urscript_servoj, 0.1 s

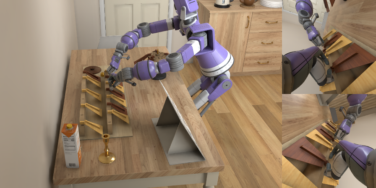R joints 108 16 -91 71 -107 27 137, 671 86 99, 62 6 -78, 0 100 8, 9, tips 17 30 107, 18 64 108, 7 43 74, -10 40 66. L joints 111 53 -97 66 -35 39 58, 670 265 100, 63 -7 -78, 1 100 -8, 8, tips 18 -30 106, 18 -63 108, 6 -43 74, -10 -40 66. Torso joints 360. Base. Camera 710 2159 1147, -11 -86 -50, -99 13 1
servoj([1.8789, 0.2760, -1.5830, 1.2314, -1.8610, 0.4650, 2.3974]) # right
rq_move(232) # right
set_thumb([0.017, 0.030, 0.107]) # right
set_index([0.018, 0.064, 0.108]) # right
set_middle([0.007, 0.043, 0.074]) # right
set_ring([-0.010, 0.040, 0.066]) # right
servoj([1.9446, 0.9187, -1.6998, 1.1582, -0.6065, 0.6883, 1.0150]) # left
rq_move(234) # left
set_thumb([0.018, -0.030, 0.106]) # left
set_index([0.018, -0.063, 0.108]) # left
set_middle([0.006, -0.043, 0.074]) # left
set_ring([-0.010, -0.040, 0.066]) # left
set_torso([0.360])
set_base([0.000, 0.000, 0.0000])

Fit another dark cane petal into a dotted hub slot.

servoj([1.8716, 0.2428, -1.5889, 1.1535, -1.7754, 0.4519, 2.3014]) # right
rq_move(234) # right
set_thumb([0.017, 0.031, 0.107]) # right
set_index([0.018, 0.063, 0.108]) # right
set_middle([0.007, 0.044, 0.073]) # right
servoj([1.9171, 0.8765, -1.6812, 1.0892, -0.5911, 0.7033, 0.9805]) # left
rq_move(236) # left
set_thumb([0.018, -0.032, 0.106]) # left
set_index([0.018, -0.062, 0.108]) # left
set_middle([0.006, -0.043, 0.075]) # left
set_torso([0.359])
set_base([0.000, 0.000, 0.0001])
